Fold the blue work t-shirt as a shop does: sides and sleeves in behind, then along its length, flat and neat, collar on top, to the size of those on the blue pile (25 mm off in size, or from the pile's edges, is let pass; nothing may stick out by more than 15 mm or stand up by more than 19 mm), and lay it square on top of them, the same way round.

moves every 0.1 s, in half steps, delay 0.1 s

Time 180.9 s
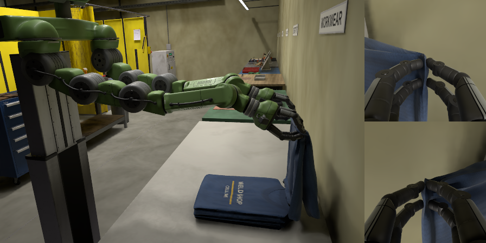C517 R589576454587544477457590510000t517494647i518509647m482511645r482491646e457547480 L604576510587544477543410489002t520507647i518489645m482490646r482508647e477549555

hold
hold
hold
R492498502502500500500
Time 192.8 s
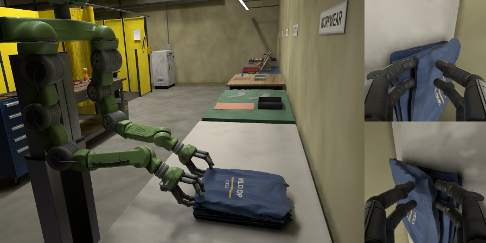C517 R508644475579558480444581515030t519477646i518523646m482523646r482477646e381603491 L522644530579558480556418485030t518523647i518477646m482476647r482523647e408597585

R477496507 L475496508
R473496508 L473496508
R471498508 L473498508
R471498508 L471498508
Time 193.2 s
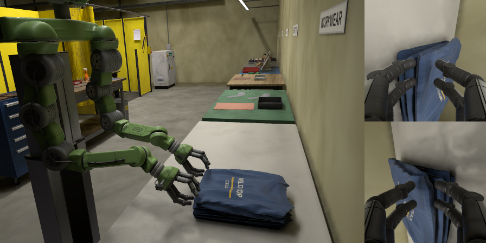C517 R503643476579558480444581515030t519477646i518523646m482523646r482477646e376603491 L517643532579558480556418485030t518523647i518477646m482477646r482523647e404597588

R471498508 L471498508
R471498508 L473498508
R475498508 L473498508
R477498507 L477498507
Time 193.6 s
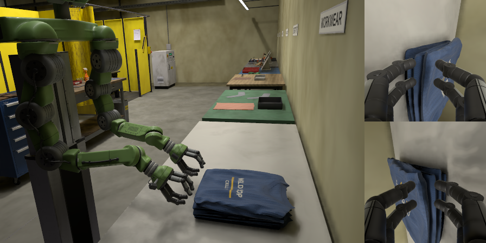C517 R497643478579558480444582515030t519477646i518523646m482523646r482477646e371602491 L512643534579558480556418485030t518523647i518477646m482477646r482523647e400597591

R483498506 L483498506
R486500503 L488500503
R492500502 L490500502
R496498501
